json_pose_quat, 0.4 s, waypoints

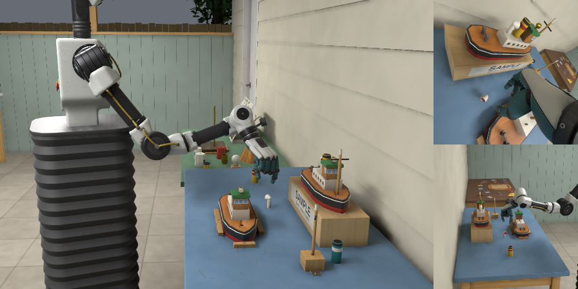R 538 -400 115, -1 1 -100, 44 -90 -1, 28, tips 15 17 124, 15 77 126, 6 44 74, -10 40 66, -21 39 60. Base. Camera -97 -1679 577, 33 91 -24, 94 -34 1
{"arm": {"position": [0.538, -0.400, 0.115], "rotation": [0.005, -0.974, -0.226, 0.003], "gripper": 0.028, "thumb": [0.015, 0.017, 0.124], "index": [0.015, 0.077, 0.126], "middle": [0.006, 0.044, 0.074], "ring": [-0.010, 0.040, 0.066], "little": [-0.021, 0.039, 0.060]}, "base": [0.000, 0.000, 0.000]}

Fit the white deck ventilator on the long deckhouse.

{"arm": {"position": [0.555, -0.387, 0.089], "rotation": [0.003, -0.996, -0.094, 0.003], "gripper": 0.020, "thumb": [0.015, 0.021, 0.124], "index": [0.015, 0.073, 0.126], "middle": [0.006, 0.044, 0.075]}}
